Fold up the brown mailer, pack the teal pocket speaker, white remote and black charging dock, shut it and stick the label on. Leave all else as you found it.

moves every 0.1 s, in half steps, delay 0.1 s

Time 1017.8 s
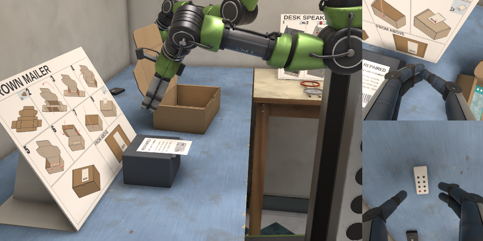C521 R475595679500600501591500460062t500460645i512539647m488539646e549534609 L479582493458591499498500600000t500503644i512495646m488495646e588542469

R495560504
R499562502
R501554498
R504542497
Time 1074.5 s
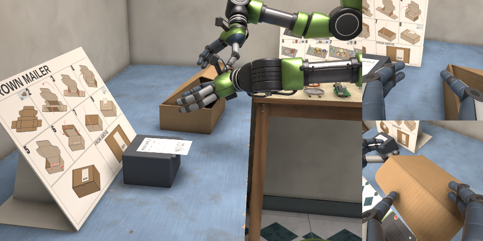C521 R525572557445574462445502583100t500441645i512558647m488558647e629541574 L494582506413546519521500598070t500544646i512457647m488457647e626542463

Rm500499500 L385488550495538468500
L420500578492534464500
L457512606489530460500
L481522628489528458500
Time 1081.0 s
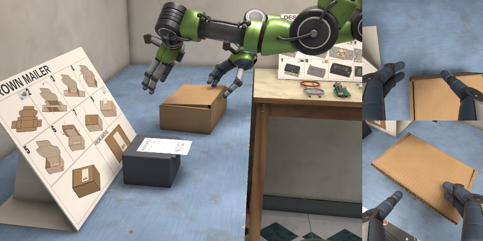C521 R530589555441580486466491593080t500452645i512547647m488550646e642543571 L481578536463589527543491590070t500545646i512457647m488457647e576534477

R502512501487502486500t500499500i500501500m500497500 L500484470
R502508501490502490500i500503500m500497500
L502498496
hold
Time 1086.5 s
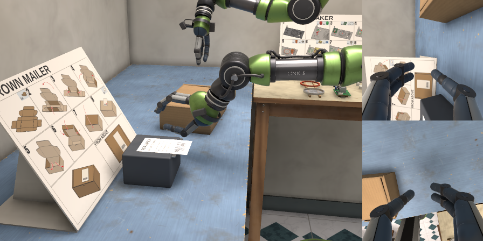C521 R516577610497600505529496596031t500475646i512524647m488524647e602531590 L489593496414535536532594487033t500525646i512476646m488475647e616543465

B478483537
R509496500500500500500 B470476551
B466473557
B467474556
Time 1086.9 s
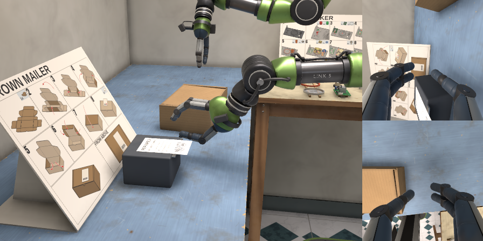C521 R518577597496600504516496599031t500475646i512524647m488524647e606531589 L506593481410535525533594491033t500525646i512476646m488475647e636542466

B472479546
B483487529
hold
hold
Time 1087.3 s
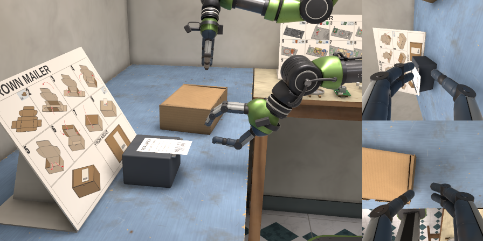C521 R521577590496600504507497600031t500475646i512524647m488524647e608530588 L519592473408534516534594494033t500525646i512476646m488475647e649543469

hold
hold
hold
hold
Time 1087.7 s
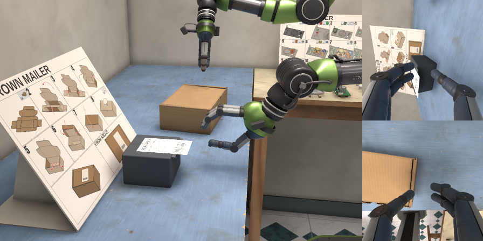C521 R519577589496600504507496600031t500475646i512524647m488524647e608531588 L518593472408535516534594494033t500525646i512476646m488475647e649543469

hold
hold
hold
hold
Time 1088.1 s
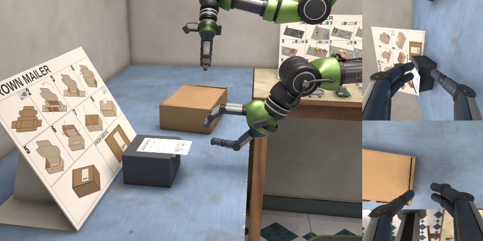C521 R520577589496600504507496600031t500475646i512524647m488524647e608531588 L518593473408535516534594494033t500525646i512476646m488475647e649543469

hold
hold
L503498481
L499498459
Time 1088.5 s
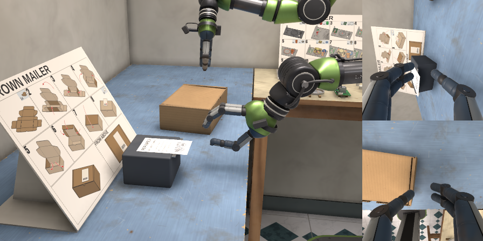C521 R520577589496600504507496600031t500475646i512524647m488524647e608531588 L518593472408535516534594494033t500525646i512476646m488475647e649543469

L498498427
L498498406
L498498406
L499496420501502503500
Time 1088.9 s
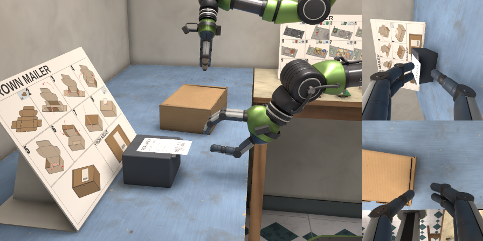C521 R520577589496600504507496600031t500475646i512524647m488524647e608531588 L517593458408535517534594494033t500525646i512476646m488475647e647543469

L501496451
hold
L502498492
hold
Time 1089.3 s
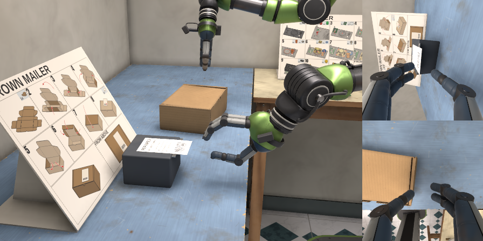C521 R520577589496600504507496600031t500475646i512524647m488524647e608531588 L517592453408534518533594494033t500525646i512476646m488475647e645542468

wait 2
L495502502
L486504504500498500500
L476506507
L468508508
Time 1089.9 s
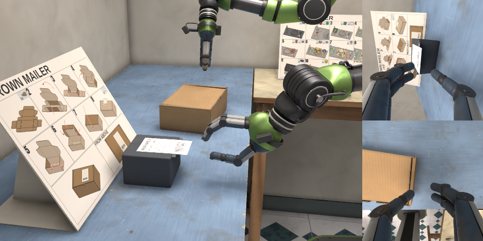C521 R520577589496600504507496600031t500475646i512524647m488524647e608531588 L516593453407534517533594494033t500525646i512476646m488475647e643542468

L463508510
L459508510
L459506510
L460502508
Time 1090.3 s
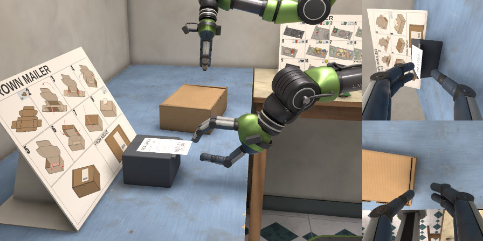C521 R520577589496600504507496600031t500475646i512524647m488524647e608531588 L509595455407534517533594494033t500525646i512476646m488475647e637542467

L465498506
L473498504
L485498503
hold
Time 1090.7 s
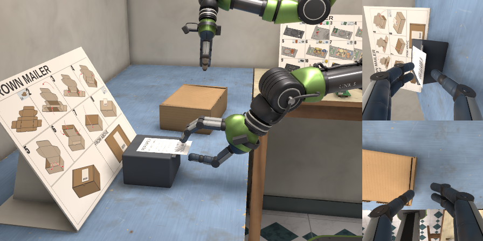C521 R520577589496600504507496600031t500475646i512524647m488524647e608531588 L503595456407534517533594494033t500525646i512476646m488475647e632541466

hold
Lt500496500i500504500m500504500
Lt500495500i500505500m500505500
Lt500495500m500505500
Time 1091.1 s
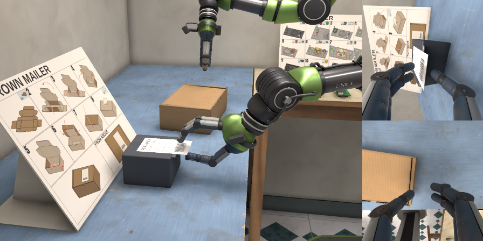C521 R520577589496600504507496600031t500475646i512524647m488524647e608531588 L503595456407534517533594494027t500523646i512478646m488478647e632541466

Lt500495500i500505500m500505500
Lt500495500i500505500m500505500
Lt500495500i500505500m500505500
Lt500495500i500505500m500505500
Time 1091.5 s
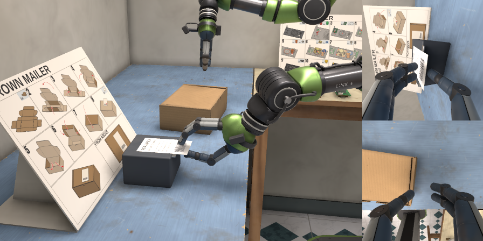C521 R520577589496600504507496600031t500475646i512524647m488524647e608531588 L503595456407534517533594494016t500517646i512484647m488484647e632541466

Lt500495500i500505500m500505500
Lt500495500i500505500m500505500
Lt500495500i500505500m500505500
Lt500495500i500505500m500505500
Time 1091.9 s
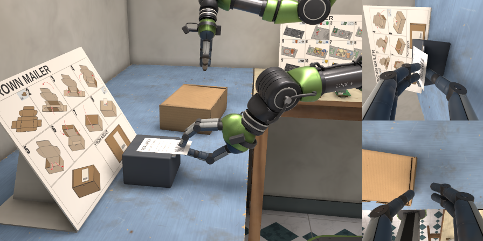C521 R520577589496600504507496600031t500475646i512524647m488524647e608531588 L503595456407534517533594494004t500511646i512489647m488489647e632541466

Lt500495500i500505500m500505500
Lt500496500i500505500m500505500
Lt500490495i500508496m500508496
Lt500480488i500515492m500516492
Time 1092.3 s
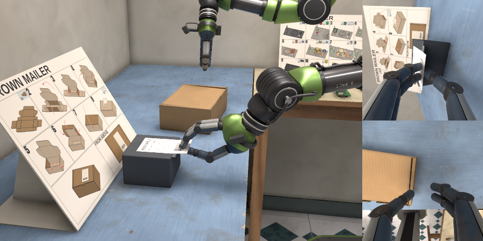C521 R520577589496600504507496600031t500475646i512524647m488524647e608531588 L503595456407534517533594494000t500508646i512492647m488492647e632541466

Lt500473481i500521487m500521487
Lt500474483i500521488
Li500522489m500522489
Lt500476485m500522489
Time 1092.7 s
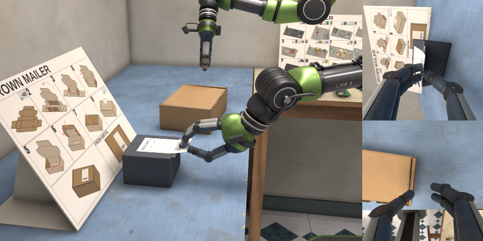C521 R520577589496600504507496600031t500475646i512524647m488524647e608531588 L503594456407533517533594494000t500505644i512493646m488493646e632541466

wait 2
L507498499
L513494498
L520490497
L527484496
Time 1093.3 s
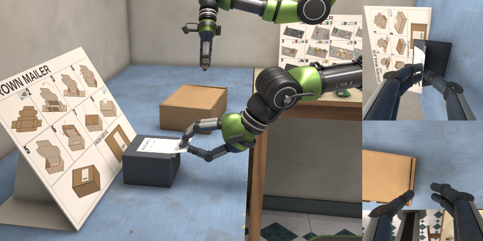C521 R520577589496600504507496600031t500475646i512524647m488524647e608531588 L503594456407533517533594494000t500505644i512493646m488493646e632541466

L534480496
L530476495i500523487m500523487
L528478494t500478487
L523474494
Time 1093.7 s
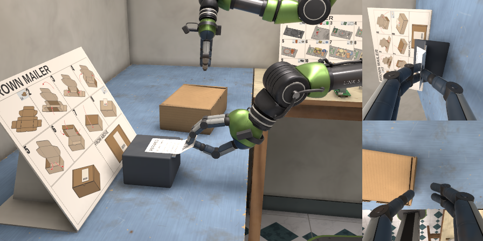C521 R520577589496600504507496600031t500475646i512524647m488524647e608531588 L508590455407534517533594494000t500504643i512493646m488493646e637542467

L525460495
L527444496
L524430497
L522424498
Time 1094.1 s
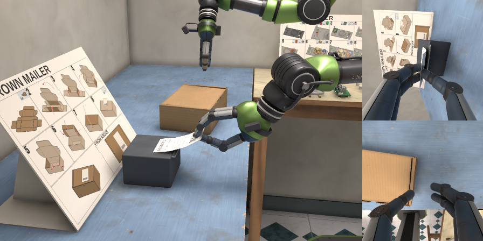C521 R520577589496600504507496600031t500475646i512524647m488524647e608531588 L512584455407534517533594494000t500504643i512493646m488493646e642542468

L515420497
L511424501
L508444520500500500500
L505468546
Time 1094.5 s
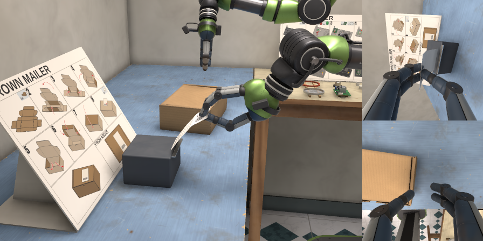C521 R520577589496600504507496600031t500475646i512524647m488524647e608531588 L514571455407534517533594494000t500504643i512493646m488493646e643542468

L506486582500502500500
L504494611500504500500
L506496630500506500500t500479488
L505496636500506500500
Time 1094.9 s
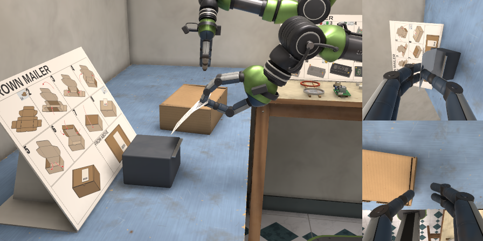C521 R520577589496600504507496600031t500475646i512524647m488524647e608531588 L515569470408534518534594493000t500504643i512493646m488493646e646543469

L505496639499506497500
L505496639499506497500
L505496639501506498500
L506496637500506500500
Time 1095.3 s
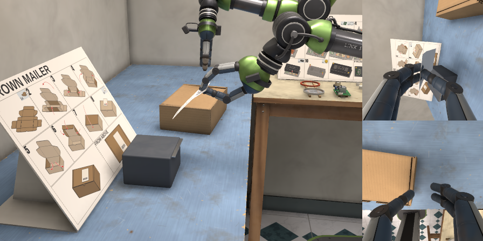C521 R520577589496600504507496600031t500475646i512524647m488524647e608531588 L515569493409536520535593492000t500504643i512493646m488493646e645542469

L506496637500506500500
L506494637500506500500
L505496639501506498500t500480488i500524486m500524486
L505496639501506498500
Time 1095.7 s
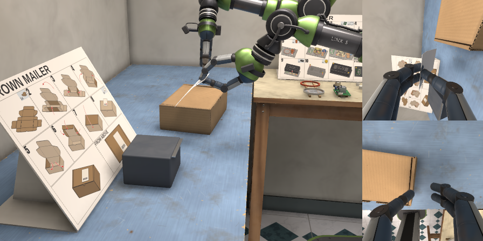C521 R520577589496600504507496600031t500475646i512524647m488524647e608531588 L516569513409536522535593491000t500504643i512493646m488493646e640542472

L506496637501506498500
L506496637501506498500
L506494637501506498500
L505494634501506498500
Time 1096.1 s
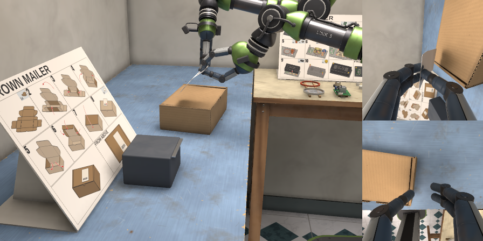C521 R520577589496600504507496600031t500475646i512524647m488524647e608531588 L517568536410537524535593490000t500504643i512493646m488493646e633541479

L504496616501506498500
L504496590
L505496555500504500500
Lt500480489
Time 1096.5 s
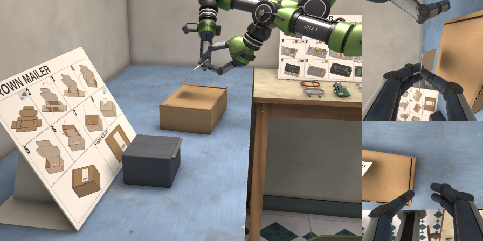C521 R520577589496600504507496600031t500475646i512524647m488524647e608531588 L518568554411537527536593489000t500504643i512493646m488493646e627539486

L503498506
hold
hold
hold
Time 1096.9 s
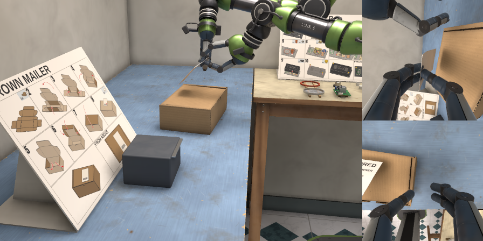C521 R520577589496600504507496600031t500475646i512524647m488524647e608531588 L518568556411537528535593489000t500504643i512493646m488493646e627539487

hold
L499500497
hold
Lt500481490i500524485
hold
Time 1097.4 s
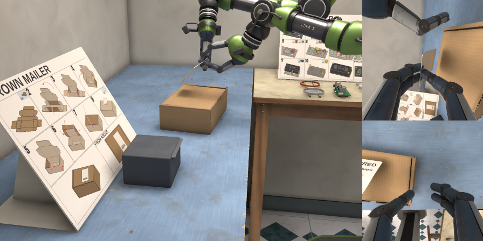C521 R520577589496600504507496600031t500475646i512524647m488524647e608531588 L517568556411537528535593489000t500504643i512493646m488493646e627539487

hold
R490500488 L504504497499500497500
R479502475 L503512499
R460504456 L501524498498500495500
